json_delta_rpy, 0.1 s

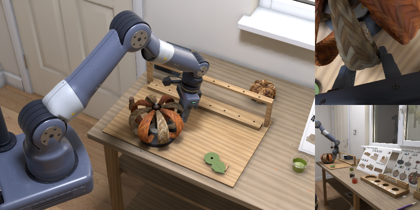R 560 98 820, -20 3 -98, 18 98 0, 40. Base. Camera -55 -1100 2115, 29 67 -68, 91 -41 -2

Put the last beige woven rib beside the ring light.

{"arm": {"position": {"x": 0.0, "y": -0.4, "z": -0.3}, "rotation": {"roll": 0.2, "pitch": 0.1, "yaw": 0.0}, "grip": 0.27}}
